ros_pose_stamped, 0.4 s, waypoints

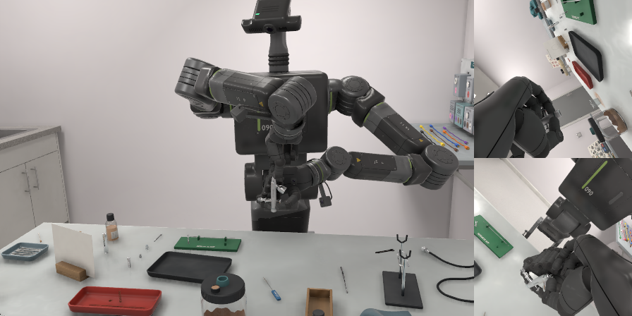R 435 -33 220, -8 -3 -100, -99 -9 8, 6, tips 17 32 107, 18 62 108, 7 43 74, -10 40 66, -22 39 59. L 446 -44 151, 91 -33 -24, 34 94 0, 0, tips 19 -36 106, 19 -55 108, 7 -45 62, -10 -43 56, -22 -42 51. Base. Camera 1378 -68 502, -97 -5 -24, -4 100 -4
right_pose: {position: {x: 0.4353, y: -0.0332, z: 0.2204}, orientation: {x: 0.739, y: -0.672, z: -0.019, w: 0.036}}
right_gripper: {position: 0.0056}
right_thumb: {thumb_x: 0.0174, thumb_y: 0.0320, thumb_z: 0.1067}
right_index: {index_x: 0.0179, index_y: 0.0619, index_z: 0.1076}
right_middle: {middle_x: 0.0066, middle_y: 0.0432, middle_z: 0.0738}
right_ring: {ring_x: -0.0101, ring_y: 0.0401, ring_z: 0.0660}
right_little: {little_x: -0.0216, little_y: 0.0387, little_z: 0.0592}
left_pose: {position: {x: 0.4456, y: -0.0440, z: 0.1515}, orientation: {x: 0.138, y: 0.775, z: -0.106, w: 0.607}}
left_gripper: {position: 0.0000}
left_thumb: {thumb_x: 0.0185, thumb_y: -0.0359, thumb_z: 0.1057}
left_index: {index_x: 0.0187, index_y: -0.0553, index_z: 0.1077}
left_middle: {middle_x: 0.0066, middle_y: -0.0454, middle_z: 0.0624}
left_ring: {ring_x: -0.0100, ring_y: -0.0433, ring_z: 0.0558}
left_little: {little_x: -0.0218, little_y: -0.0416, little_z: 0.0507}
base: {forward: 0.0000, left: 0.0000, turn_left: 0.000}

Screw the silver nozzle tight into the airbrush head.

right_pose: {position: {x: 0.4353, y: -0.0332, z: 0.2204}, orientation: {x: 0.763, y: -0.645, z: -0.017, w: 0.037}}
right_thumb: {thumb_x: 0.0174, thumb_y: 0.0322, thumb_z: 0.1063}
right_index: {index_x: 0.0184, index_y: 0.0624, index_z: 0.1082}
right_middle: {middle_x: 0.0065, middle_y: 0.0433, middle_z: 0.0741}
right_ring: {ring_x: -0.0104, ring_y: 0.0402, ring_z: 0.0656}
right_little: {little_x: -0.0209, little_y: 0.0385, little_z: 0.0587}
left_pose: {position: {x: 0.4459, y: -0.0444, z: 0.1509}, orientation: {x: 0.137, y: 0.777, z: -0.108, w: 0.605}}
left_thumb: {thumb_x: 0.0202, thumb_y: -0.0558, thumb_z: 0.0936}
left_index: {index_x: 0.0235, index_y: -0.0354, index_z: 0.0925}
left_middle: {middle_x: 0.0066, middle_y: -0.0446, middle_z: 0.0629}
left_ring: {ring_x: -0.0101, ring_y: -0.0435, ring_z: 0.0557}
left_little: {little_x: -0.0212, little_y: -0.0412, little_z: 0.0516}
base: {forward: -0.0001, left: -0.0002, turn_left: 0.000}
